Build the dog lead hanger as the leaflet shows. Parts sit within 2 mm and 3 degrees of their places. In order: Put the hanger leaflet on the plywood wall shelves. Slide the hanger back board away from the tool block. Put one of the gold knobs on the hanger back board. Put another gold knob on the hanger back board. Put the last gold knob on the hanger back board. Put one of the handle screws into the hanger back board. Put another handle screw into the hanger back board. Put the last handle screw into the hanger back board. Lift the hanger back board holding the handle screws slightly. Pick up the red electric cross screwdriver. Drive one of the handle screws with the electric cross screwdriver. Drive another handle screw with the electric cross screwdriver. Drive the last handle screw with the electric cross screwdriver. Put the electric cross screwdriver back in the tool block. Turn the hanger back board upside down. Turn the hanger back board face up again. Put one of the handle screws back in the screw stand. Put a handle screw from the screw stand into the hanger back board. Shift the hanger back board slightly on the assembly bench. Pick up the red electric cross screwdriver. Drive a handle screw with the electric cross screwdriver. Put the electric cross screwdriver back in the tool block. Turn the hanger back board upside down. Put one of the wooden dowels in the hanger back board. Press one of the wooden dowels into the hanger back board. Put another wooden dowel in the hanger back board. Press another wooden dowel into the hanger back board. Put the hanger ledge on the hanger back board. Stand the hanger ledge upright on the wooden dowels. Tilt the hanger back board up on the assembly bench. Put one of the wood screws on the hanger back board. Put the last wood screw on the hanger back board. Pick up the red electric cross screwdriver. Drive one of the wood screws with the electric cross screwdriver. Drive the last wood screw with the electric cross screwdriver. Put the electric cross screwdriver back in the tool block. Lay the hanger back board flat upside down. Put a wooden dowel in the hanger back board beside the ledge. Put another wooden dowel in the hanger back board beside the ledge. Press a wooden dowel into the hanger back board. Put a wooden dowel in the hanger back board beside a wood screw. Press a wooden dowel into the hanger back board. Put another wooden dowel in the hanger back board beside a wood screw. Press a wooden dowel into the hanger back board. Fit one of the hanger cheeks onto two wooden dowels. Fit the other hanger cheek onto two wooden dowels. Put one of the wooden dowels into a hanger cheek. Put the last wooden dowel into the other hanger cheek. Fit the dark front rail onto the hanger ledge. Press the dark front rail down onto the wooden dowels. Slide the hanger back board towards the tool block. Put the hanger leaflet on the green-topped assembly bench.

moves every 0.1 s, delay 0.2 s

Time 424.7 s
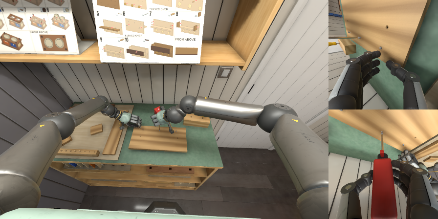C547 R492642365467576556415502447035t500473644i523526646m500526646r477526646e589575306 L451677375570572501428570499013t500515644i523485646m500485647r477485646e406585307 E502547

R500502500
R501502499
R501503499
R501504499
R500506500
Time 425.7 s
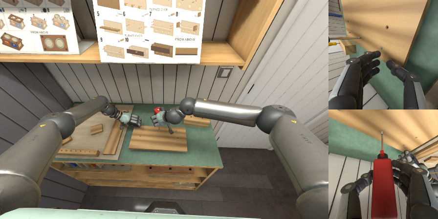C547 R492644365467575557415502447035t500473644i523526646m500526646r477526646e589576306 L451677375570572501428570499014t500516645i523485646m500485647r477485646e406585307 E502547

hold
Lt500514503
hold
hold
hold
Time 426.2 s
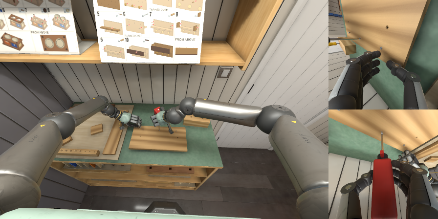C547 R492644366467575557415502447035t500473644i523526646m500526646r477526646e589576306 L451677375569572501428569499014t500516645i523485646m500485647r477485646e406585308 E502547

hold
hold
Lt500513504
hold
hold
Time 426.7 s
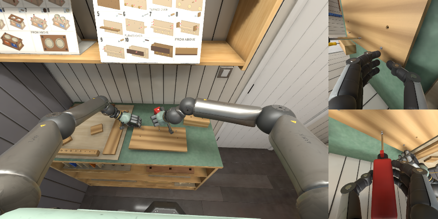C547 R492644366467575557415502447035t500473644i523526646m500526646r477526646e589576306 L451677375569572501428569499014t500517644i523485646m500485647r477485646e406585308 E502547

hold
R501509498
hold
Lt500512504
hold
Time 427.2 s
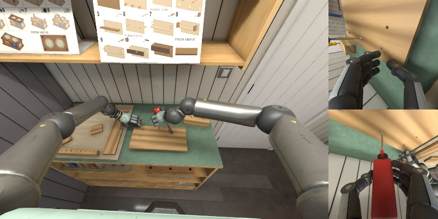C547 R492644366467575557415502447035t500473644i523526646m500526646r477526646e589576306 L451677375569572501428569499014t500516644i523485646m500485647r477485646e406585308 E502547

hold
hold
hold
R502510499
hold
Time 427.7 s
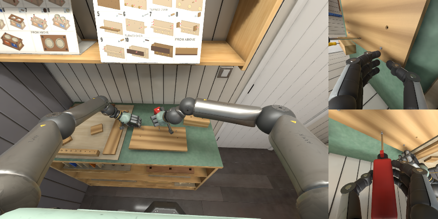C547 R492644366467575557415502447035t500473644i523526646m500526646r477526646e589576306 L451677375569572501428569499014t500516645i523485646m500485647r477485646e406585308 E502547

Rt500541478i500477493m500476492r500477493
hold
Lt500512503
R501511498
hold
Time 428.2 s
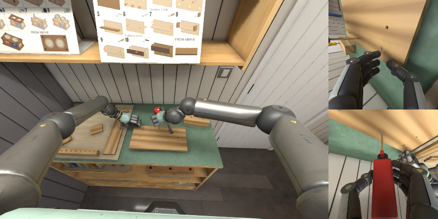C547 R492644366466575557415502447035t500473644i523526646m500526646r477526646e589576306 L451677375569572501428569499014t500516645i523485646m500485647r477485646e406585308 E502547

hold
hold
hold
Lt500512503
hold
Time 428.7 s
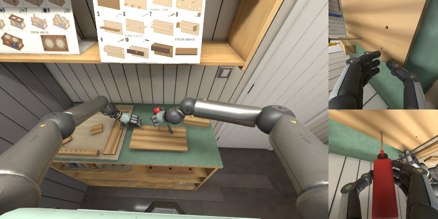C547 R492644366467575557415502447035t500474644i523527646m500526646r477526646e589576306 L451677375569572501428569499013t500516644i523485646m500485647r477485646e406585308 E502547

hold
R502512498
hold
R502512498498500499500
hold
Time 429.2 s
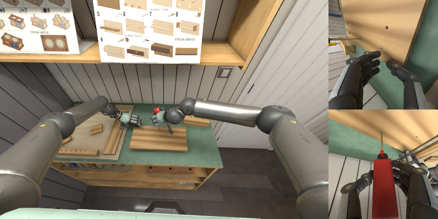C547 R492644366466575557415502447035t500474644i523527646m500526646r477526646e589576306 L451677375569572501428569499013t500516644i523485646m500485647r477485646e406585308 E502547

hold
hold
Lt500511504
hold
hold
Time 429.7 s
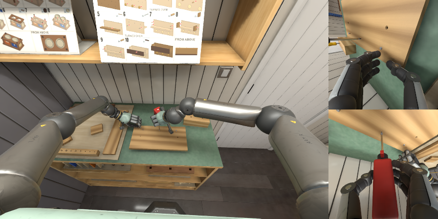C547 R492644366467575557415502447035t500474644i523527646m500527646r477526646e589576306 L451677375569572501428569499014t500516644i523485646m500485647r477485646e406585308 E502547

R502513498
hold
hold
hold
hold
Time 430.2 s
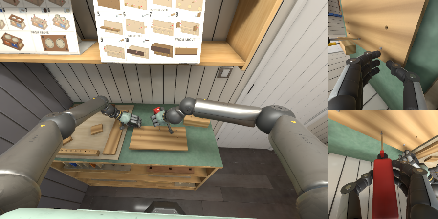C547 R492644366467575557415502447035t500474644i523527646m500527646r477526646e589576306 L451677375569572501428569499013t500516645i523485646m500485647r477485646e406585308 E502547

Lt500512503
hold
R502514498
hold
hold
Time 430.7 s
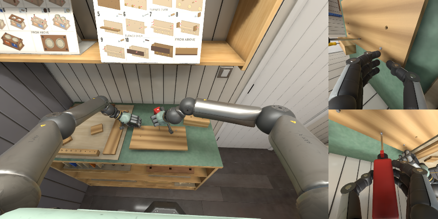C547 R492644366467575557415502447035t500474644i523527646m500527646r477527646e589576306 L451677375569572501428569499013t500516645i523485646m500485647r477485646e406585308 E502547

hold
Lt500511503
hold
hold
hold
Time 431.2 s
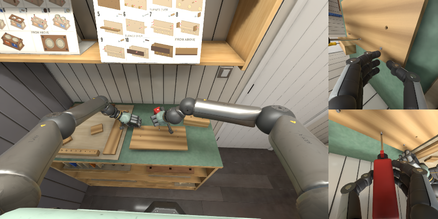C547 R492644366467575557415502447035t500474644i523527646m500527646r477527646e589576307 L451677376569572501428569499014t500516645i523485646m500485647r477485646e406585308 E502547

R502515497
hold
hold
hold
hold
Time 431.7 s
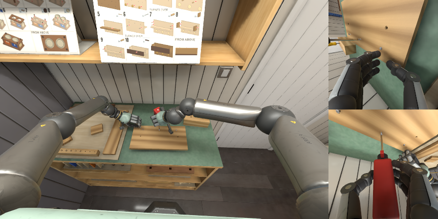C547 R492644366467575557415503447035t500474644i523527646m500527646r477527646e589577307 L451677376569572501428569499014t500516645i523485646m500485647r477485646e406585308 E502547

R502514498
R502513498 Lt500511502
Re497501501
hold
hold
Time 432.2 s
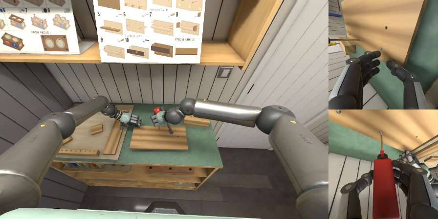C547 R492644366467575557415503447035t500474644i523527646m500527646r477527646e589577307 L451677376569572501428569499014t500516644i523485646m500485647r477485646e406585308 E502547

hold
Lt500510504
hold
hold
R502514498
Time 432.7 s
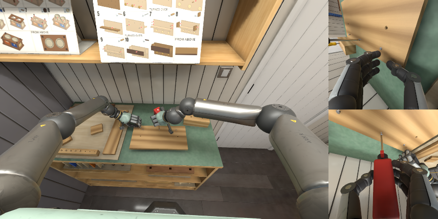C547 R492644366467575557415502447035t500474644i523527646m500527646r477527646e589576307 L451677375569572501428569499014t500516644i523485646m500485647r477485646e406585308 E502547

hold
hold
hold
hold
hold
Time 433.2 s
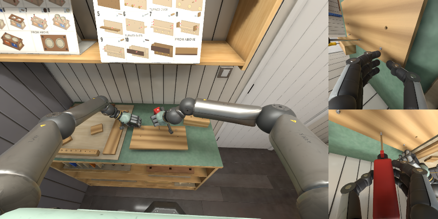C547 R492644366467575557415502447035t500474644i523527646m500527646r477527646e589576307 L451677375569572501428569499014t500516644i523485646m500485647r477485646e406585308 E502547

hold
hold
Lt500511504
R502509498
hold
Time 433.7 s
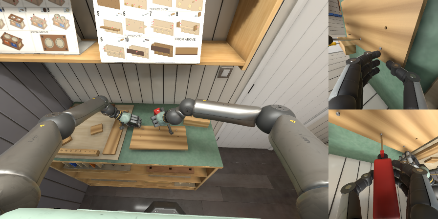C547 R492646366467575557415502447035t500474644i523527647m500527647r477527647e589576306 L451677375569572501428569499013t500515644i523485646m500485647r477485646e406585308 E502547

hold
Lt500512503
hold
hold
hold
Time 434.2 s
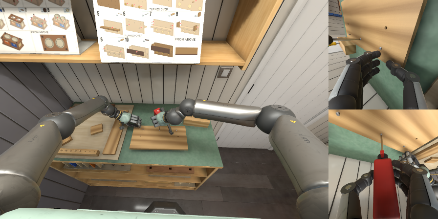C547 R492646366467575557415502447035t500474644i523527647m500527647r477527647e589576306 L451677375569572501428569499013t500515645i523485646m500485647r477485646e406585308 E502547

hold
R501510498
hold
hold
R502510498
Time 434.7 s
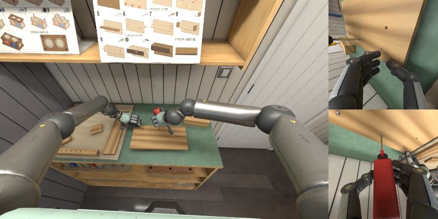C547 R492646366467575557415502447035t500474644i523527647m500527647r477527647e589576306 L451677375569572501428569499013t500516645i523485646m500485647r477485646e406585308 E502547

Lt500512503
hold
hold
hold
R502511498
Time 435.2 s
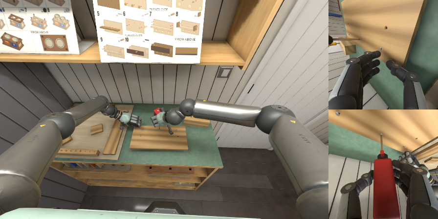C547 R492646366467575557415502447035t500474644i523527647m500527647r477527647e589576306 L451677375569572501428569499013t500516644i523485646m500485647r477485646e406585308 E502547

hold
hold
hold
hold
hold
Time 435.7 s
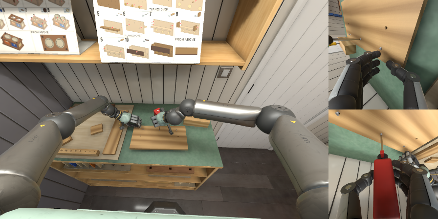C547 R492646366467575557415502447035t500474644i523527647m500527647r477527647e589576306 L451677375569572501428569499013t500516644i523485646m500485647r477485646e406585308 E502547

R502512498
hold
hold
Lt500512503
hold
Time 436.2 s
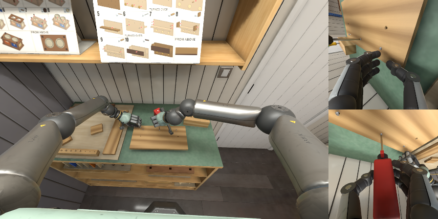C547 R492646366467575557415502447035t500474644i523527647m500527647r477527647e589576306 L451677375569572501428569499013t500516644i523485646m500485647r477485646e406585308 E502547

hold
hold
hold
hold
hold
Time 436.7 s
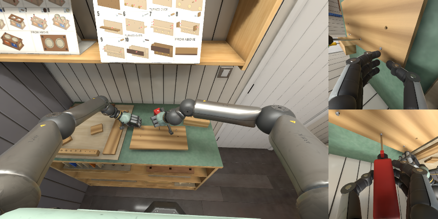C547 R492646366467575557415502447035t500474644i523527647m500527647r477527647e589576306 L451677375569572501428569499013t500516644i523485646m500485647r477485646e406585308 E502547

hold
R502505498
R502498497
R502491498
R501485499 Lt500513504
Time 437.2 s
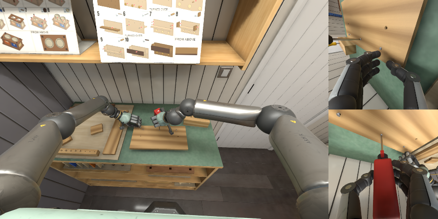C547 R492645365467576556415503447035t500474644i523527647m500527647r477527647e589576306 L451677375569572501428569499013t500516644i523485646m500485647r477485646e406585308 E502547

R504483499
R509488498
R517493498 Lt500514504
R524496498
R534497498499500499500
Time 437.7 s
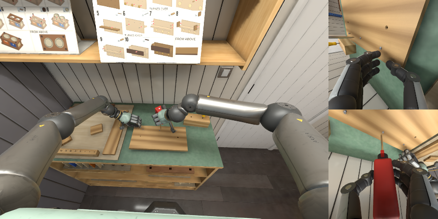C547 R495640364467576556415502447035t500474644i523528647m500527647r477527647e591573305 L451677375570572501428570499013t500515644i523485646m500485647r477485646e406585307 E502547

R540498498e531492485
R540497498e531492483
R536498498e528494483
R527499499e519495487
R520501499e513497490 Lt500514504
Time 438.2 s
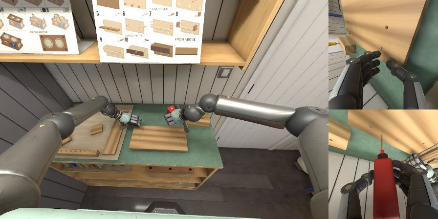C547 R512639363468577555415503447035t500474644i523528647m500527647r477527647e605570298 L451677375569572501428570499013t500515644i523485646m500485647r477485646e405585307 E502547

R512505499e507502493
R507509498
R503506499
hold
hold
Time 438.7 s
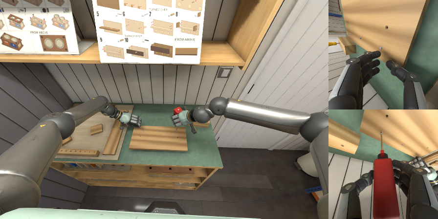C547 R522642363468577555415503447035t500474644i523528647m500527647r477527647e613570293 L451677375569572501428569499013t500516644i523485646m500485647r477485646e406585307 E502547

hold
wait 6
Lt500514504
R499499500
hold
hold
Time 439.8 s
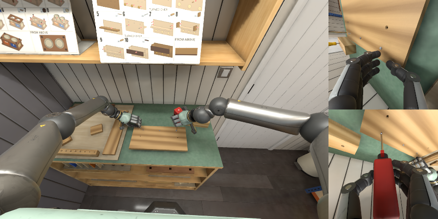C547 R522642363468577555415503447035t500474644i523528647m500527647r477527647e613571292 L451677375569572501428569499013t500516644i523485646m500485647r477485646e406585307 E502547

hold
R500495499
R500492499499500500500
R502492500498500501500
R504495501497500502500
hold
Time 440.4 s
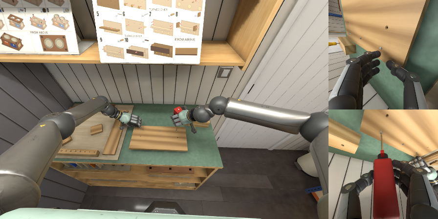C547 R522641363468577555415502447035t500474644i523528647m500527647r477527647e613570293 L451677375569572501428569499013t500516644i523485646m500485647r477485646e406585307 E502547

hold
hold
hold
hold
hold
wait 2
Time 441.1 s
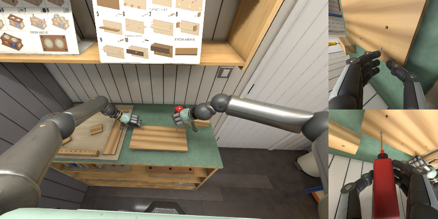C547 R523640364467578552415499447035t500474644i523528647m500527647r477527647e613569292 L451677375569572501428569499013t500516644i523485646m500485647r477485646e406585307 E502547

R501499499
R501500498
hold
R500501499
R500501500
R499502500
R499501500
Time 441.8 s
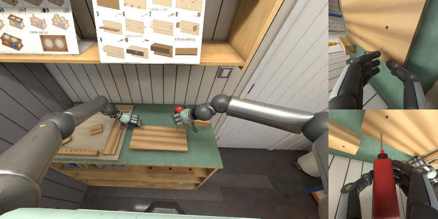C547 R523641363466578553415499447035t500474644i523528647m500527647r477527647e614569292 L451677375569572501428569499013t500516644i523485646m500485647r477485646e406585307 E502547

R500501499
R500502499
R500502499
R500502500
R500502500
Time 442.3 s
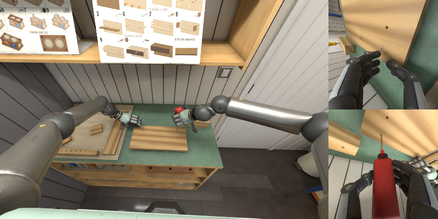C547 R523642364467578552415499447035t500474644i523528647m500527647r477527647e613570292 L451677375569572501428569499013t500516644i523485646m500485647r477485646e406585307 E502547

R499502499
hold
R500500499
Lt500515504
hold
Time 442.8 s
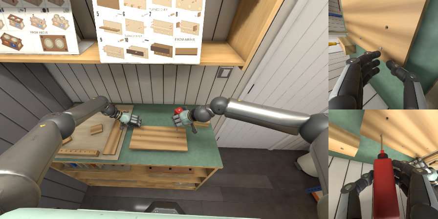C547 R523644364466578552415499447035t500474644i523528647m500527647r477527647e613571292 L451677375569572501428569499013t500516644i523485646m500485647r477485646e406585307 E502547

hold
R500493499
R500487499
R500486499
R500489499
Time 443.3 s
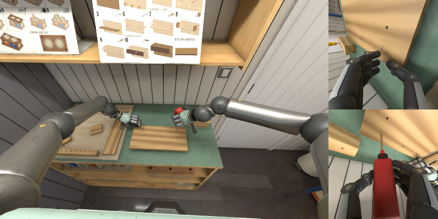C547 R523643364467578552415499447035t500474644i523528647m500527647r477527647e613571292 L451677375569572501428569499013t500516644i523485646m500485647r477485646e406585307 E502547

R500493499
hold
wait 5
R500500498
R501501498
R501501498
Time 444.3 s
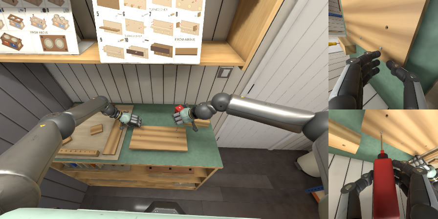C547 R523639364466578552415499447035t500474644i523528647m500527647r477527647e614569292 L451677375569572501428569499013t500516644i523485646m500485647r477485646e406585307 E502547

R500501499
R499501500
R499501500
R499502500
R500502499
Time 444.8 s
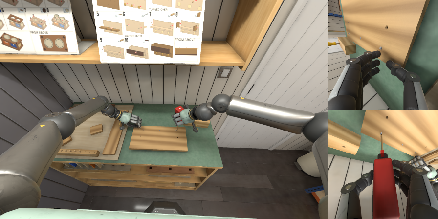C547 R523640363467578552415499447035t500474644i523528647m500527647r477527647e614570292 L451677375569572501428569499013t500516644i523485646m500485647r477485646e406585307 E502547

R500502499
R500502499
R499502499
R499502500
R500501500
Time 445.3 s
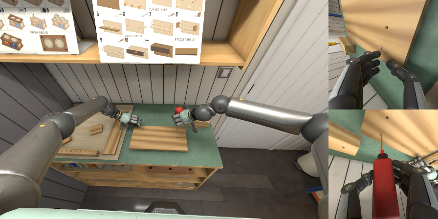C547 R523642364467578552415499447035t500474644i523528647m500527647r477527647e613571292 L451677375569572501428569499013t500516644i523485646m500485647r477485646e406585307 E502547

R500500499
hold
R500499499
hold
Lt500514504
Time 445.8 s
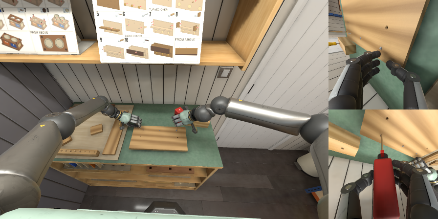C547 R523643364466578552415499447035t500474644i523528647m500527647r477527647e613571292 L451677375569572501428569499013t500516644i523485646m500485647r477485646e406585307 E502547

hold
R500497500
R500496501
R499496502501500500500
R498497503
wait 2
R500499499
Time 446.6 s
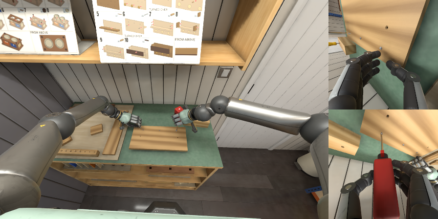C547 R523642364466578553415500447035t500474644i523528647m500527647r477527647e613571292 L451677375569572501428569499013t500516644i523485646m500485647r477485646e406585307 E502547

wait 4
R499500499
R499501498
R499501498
R499501499
R499501500
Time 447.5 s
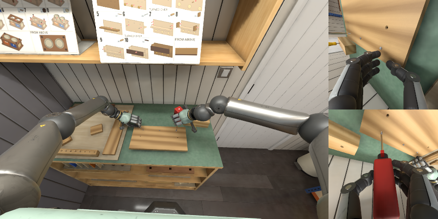C547 R523643365467578553415500447035t500474644i523528647m500527647r477527647e613571292 L451677375569572501428569499013t500516644i523485646m500485647r477485646e406585307 E502547

R500501500
R500502499
R500503499
R500504499
R500505499
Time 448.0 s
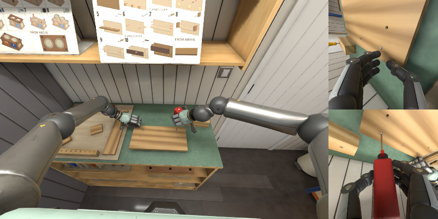C547 R522644365466578553415500447035t500474644i523528647m500527647r477527647e612572292 L451677375569572501428569499013t500516644i523485646m500485647r477485646e406585307 E502547

R500506499
R500506500
R500507499
hold
hold
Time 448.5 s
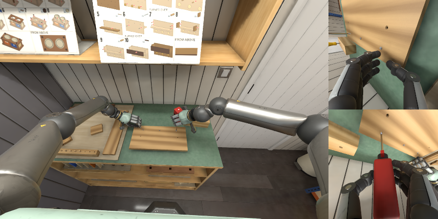C547 R522644366466577554415500447035t500475644i523528647m500527647r477527647e612573293 L451677375570572501428570499013t500516645i523485646m500485647r477485646e406585307 E502547

hold
hold
R501507498
hold
R501507499
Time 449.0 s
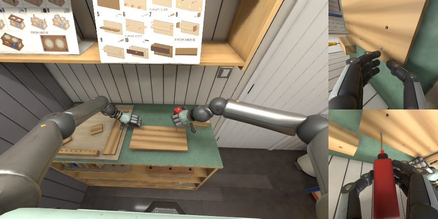C547 R522644366466577554415500447035t500475644i523528647m500527647r477527647e612573293 L451677375570572501428570499013t500516645i523485646m500485647r477485646e406585308 E502547

Lt500514503
R500507498
hold
hold
R501507498
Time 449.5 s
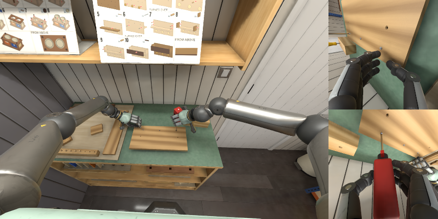C547 R522645366466577554415500447035t500475644i523528647m500527647r477527647e612573293 L451677375570572501428570499014t500516644i523485646m500485647r477485646e406585308 E502547

hold
Lt500513504
hold
R501507499
hold
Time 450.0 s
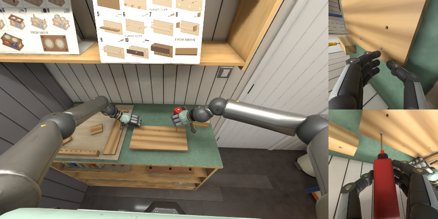C547 R522645366466577554415500447035t500475644i523528647m500527647r477527647e612573293 L451677375570572501428570499014t500516644i523485646m500485647r477485646e406585308 E502547

hold
hold
hold
R500507498
hold
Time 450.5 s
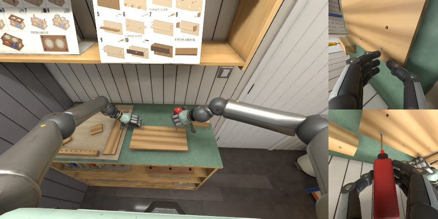C547 R522645366466577554415500447035t500474644i523528647m500527647r477527647e612573293 L451677375570572501428570499014t500516644i523485646m500485647r477485646e406585308 E502547

hold
R501507498
hold
hold
hold
